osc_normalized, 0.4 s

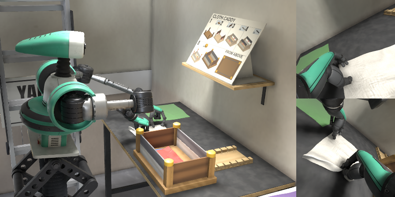R 468 127 820, 4 4 -100, 100 -1 4, 0, tips 14 39 125, 24 47 125, 7 49 125, -10 41 57, -21 40 52. L 613 230 817, 1 -24 -97, -100 0 -1, 40, tips 15 -19 124, 24 -74 125, 6 -74 125, -10 -40 66, -21 -39 60. Base. Camera -191 -1497 1660, 37 87 -34, 92 -39 2

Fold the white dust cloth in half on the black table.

[0.028, -0.004, 0.131, 0.003, -0.089, 0.000, 1.00, 0.000, 0.000, 0.000, 0.000, 0.000, 0.000, 0.000, 0.000, 0.000, -0.006, 0.005, -0.004, -0.003, 0.009, -0.008, 0.000, 0.000, 0.000, 0.000, 0.000, 0.000, 0.08, 0.000, 0.000, 0.000, 0.000, 0.000, 0.000, 0.000, 0.000, 0.000, 0.000, 0.000, 0.000, 0.000, 0.000, 0.000, 0.000, 0.000, 0.000]
